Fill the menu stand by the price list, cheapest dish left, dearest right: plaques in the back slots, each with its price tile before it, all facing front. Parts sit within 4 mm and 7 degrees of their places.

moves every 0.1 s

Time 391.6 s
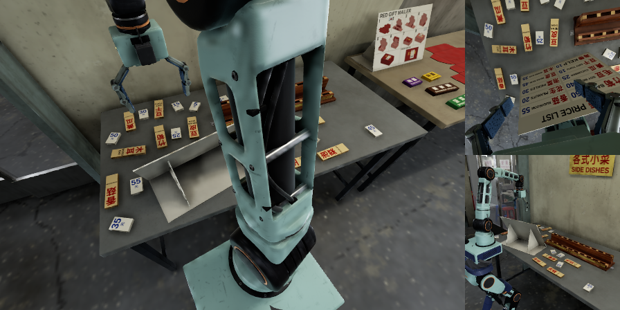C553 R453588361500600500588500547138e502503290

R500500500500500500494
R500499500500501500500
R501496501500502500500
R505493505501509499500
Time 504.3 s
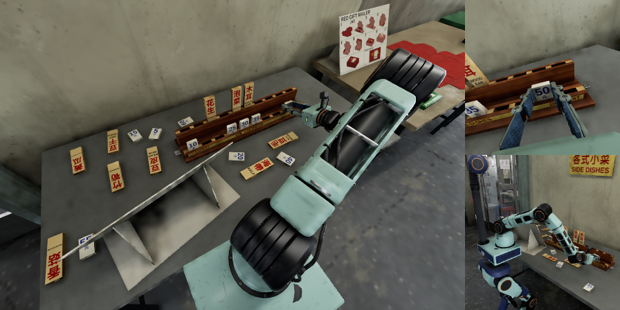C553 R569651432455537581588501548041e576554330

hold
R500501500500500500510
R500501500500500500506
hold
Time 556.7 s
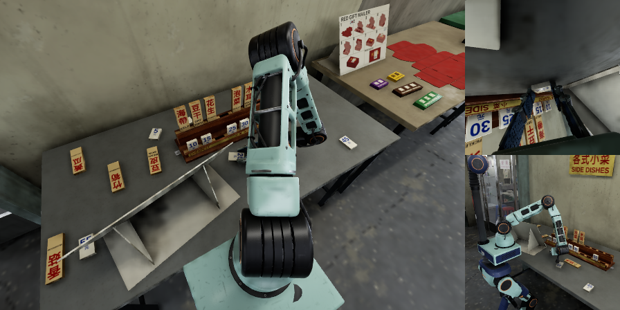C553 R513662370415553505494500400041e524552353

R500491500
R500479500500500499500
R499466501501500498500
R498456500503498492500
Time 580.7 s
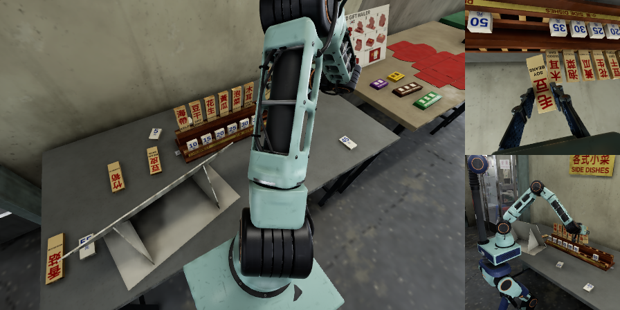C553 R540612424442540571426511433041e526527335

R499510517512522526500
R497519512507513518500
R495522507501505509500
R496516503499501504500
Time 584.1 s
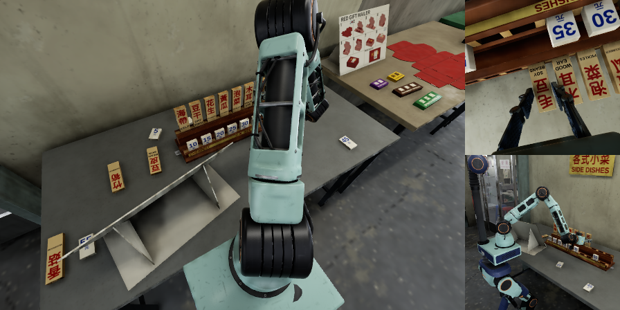C553 R535631432454534582413499452047e524536343

R500500499
R502499497
R504498493
R508496486
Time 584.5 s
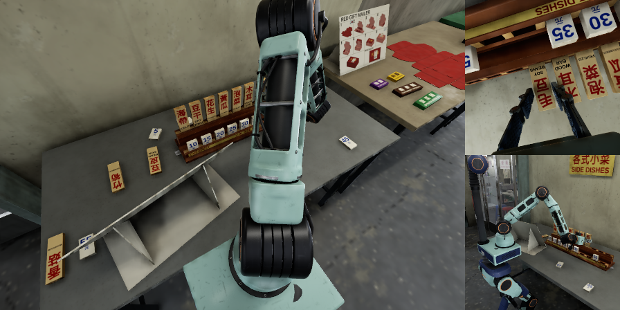C553 R536630430454535582412499452047e525535343

R511494480
R515495474498500499500
R518499467495500497512
R521507454491497495500e504488489
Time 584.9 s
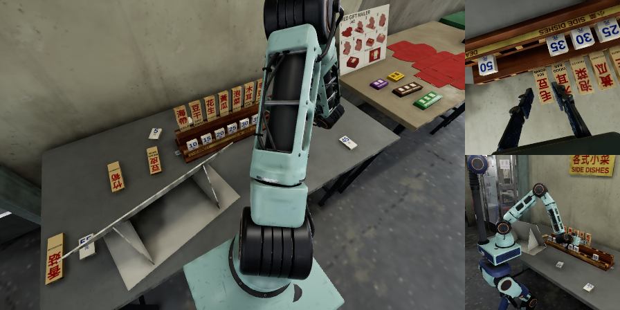C553 R543629417456540580412500452052e527530338

R523516443487493492500e504491491
R523523439485489490500e506495494
R521526438484486489500e508499498
R520528437485483489500e509504502
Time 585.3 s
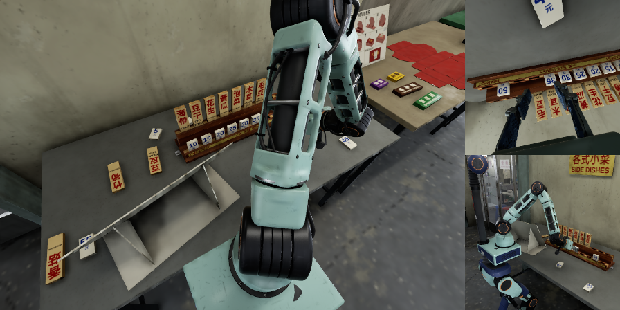C553 R551637394452559565420500440059e530528335

R520530438487483489500e510509506
R520533442489485490500e512513509
R519533449492488492500e513515511
R513528465495493495500
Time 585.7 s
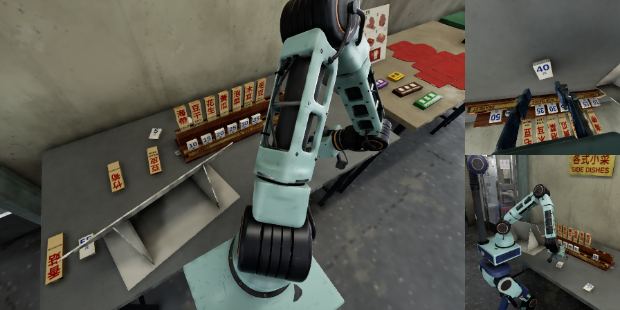C553 R560651367450575543435500424059e535532338

R508520480497497497500
R503511492
R501505498
hold
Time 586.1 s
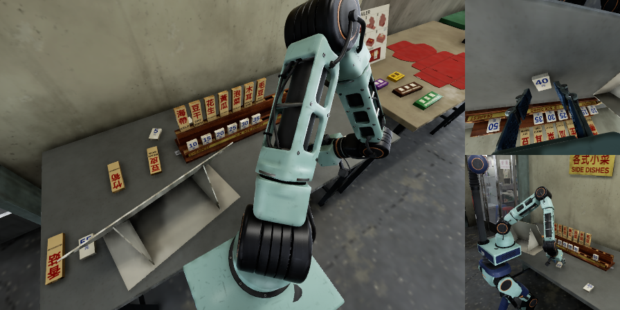C553 R561655363450576541436500423059e538536340

hold
hold
R500500500
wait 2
R498508499
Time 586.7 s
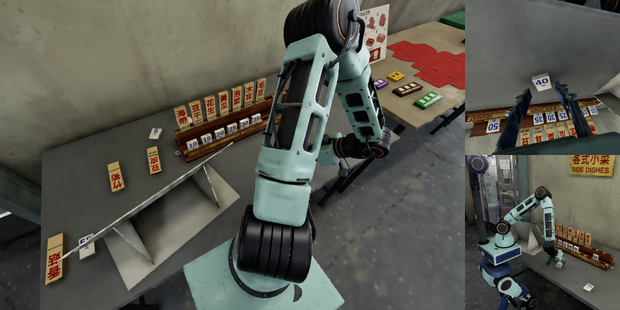C553 R561655364450577541436500423059e538536341

R497515499
R497515500
R499509501
hold
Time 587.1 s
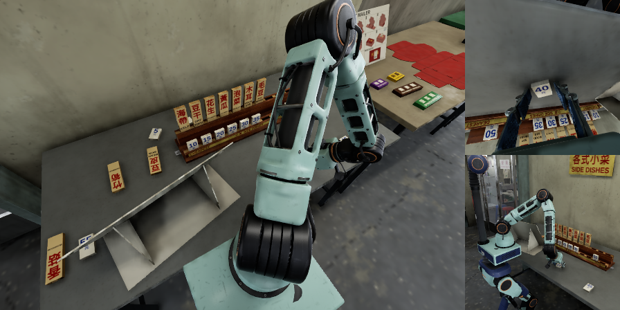C553 R560661363450577541436500423059e539539343

hold
R500500500500500500471
hold
hold
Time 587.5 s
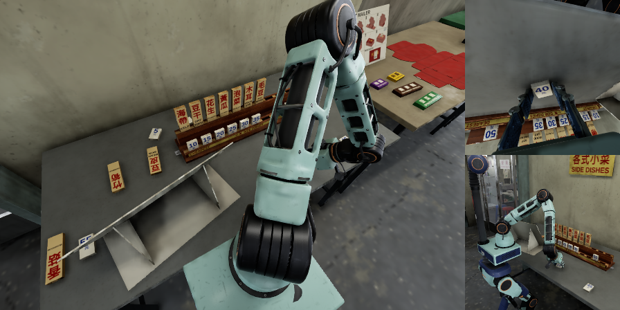C553 R560661363450577541436500423049e539539343

hold
hold
hold
hold
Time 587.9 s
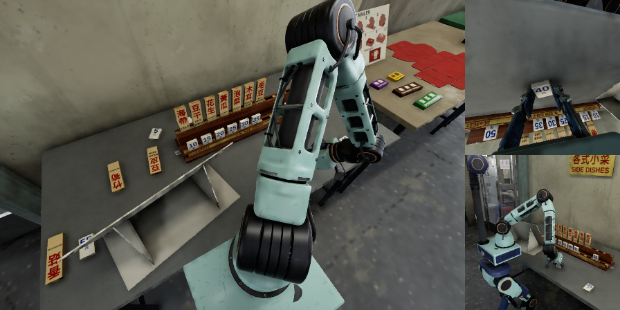C553 R560661363450577541436500423041e539539343

hold
R500496500
R500492500
R499486500500498500500
R498481501500495499500
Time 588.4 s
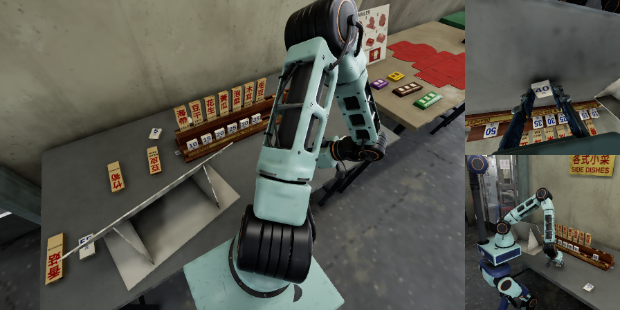C553 R560658363450577540437500422041e538537341

R495479506499483493500
R491480510498470488500e468488498
R491482515499463484500e463491499
R494484517501462483500e466493498
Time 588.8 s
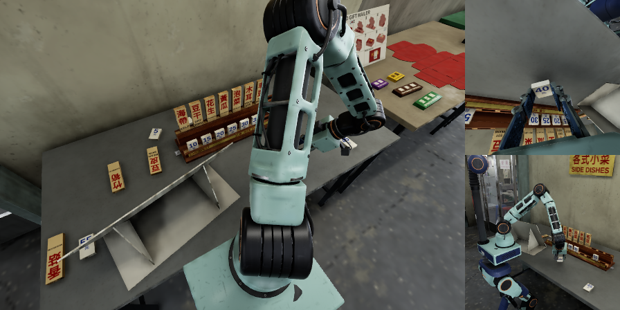C553 R558649367451585520471506404041e527531339

R497486519503463483500
R498486522505463483500
R499487524507463483500
R500488526509463484500
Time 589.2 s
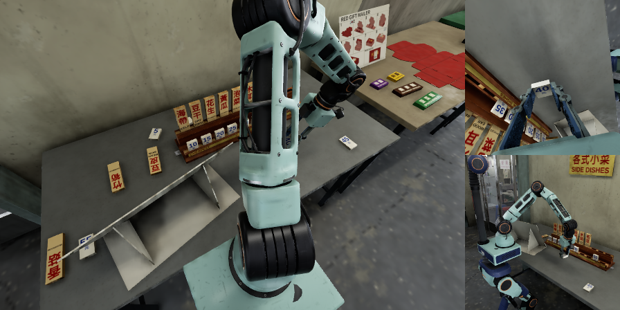C553 R557643377469595503530512405041e515528337

R500489528511463485500
R499489530512463486500e486492491
R498489531514463488500e491491490
R497490532516463490500e498490488
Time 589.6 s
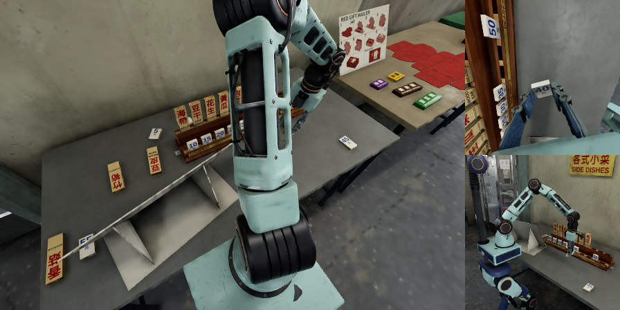C553 R557638390487599507578515439041e509525333

R495491533517464492500e506489488
R492492533518464493500
R490493531518465495500
R489495528518467497500
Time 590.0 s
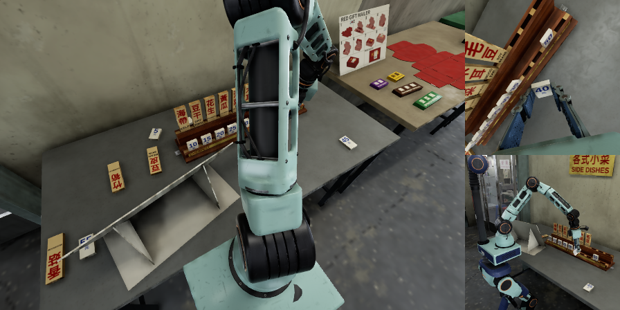C553 R553635404488596526599514493041e514520329

R487497526518470500500
R485500524518472501500
R484503521518476502500
R484507518516482504500
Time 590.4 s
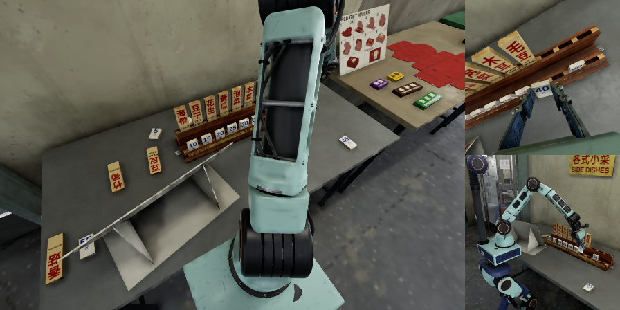C553 R547635414474587542592510537041e524520328

R487510513512489504500
R491510507508496503500e508506506
R494507503
R498504501
